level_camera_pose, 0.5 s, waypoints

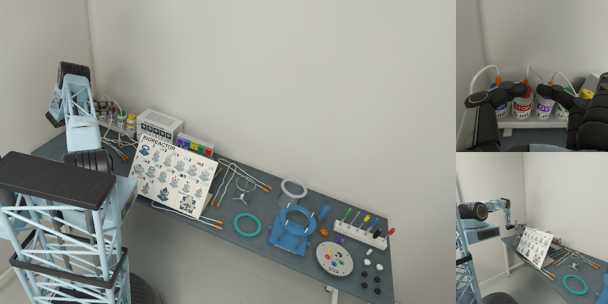R -624 1033 1594, 45 9 89, 89 -12 -44, 15, tips 0 -20 158, 30 125 157, 0 18 160, -30 121 161. Base. Camera 2015, 11 62 78, 98 -17 0
R344758649545509589589488456015t500500500i500500500m500500500r500500500 B500500500

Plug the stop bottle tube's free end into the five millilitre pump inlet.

R343746639543562565590468470015r500504496
